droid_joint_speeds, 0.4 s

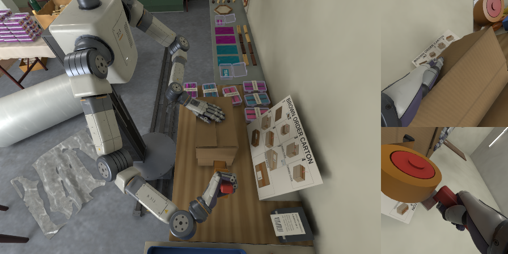R joints 9 42 26 67 -56 76 16, 567 -524 1125, 99 9 -5, -8 98 19, 0, tips 43 71 101, 17 33 81, 6 30 78, -8 24 75, -17 25 76. L joints 46 8 -96 98 -16 -70 84, 461 -153 948, 39 -17 -91, -83 37 -42, 28, tips 52 -105 74, 27 -143 97, 4 -153 102, -18 -145 97, -40 -123 85. Torso joints 853. Base. Camera 433 -711 1719, -5 56 -82, 100 3 -5

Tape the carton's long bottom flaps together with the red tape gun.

[0.05, 0.03, -0.09, 0.03, -0.04, 0.04, -0.06, 1.00, 0.000, 0.000, 0.000, 0.000, 0.000, 0.000, 0.000, 0.000, 0.000, 0.000, 0.000, 0.000, 0.000, 0.000, 0.000, 0.00, 0.00, 0.00, 0.00, 0.00, 0.00, 0.00, 0.86, 0.003, 0.002, 0.001, 0.000, 0.000, 0.000, 0.000, 0.000, 0.000, 0.000, 0.000, -0.003, 0.000, 0.000, 0.000, 0.000, 0.000, 0.000, 0.000]
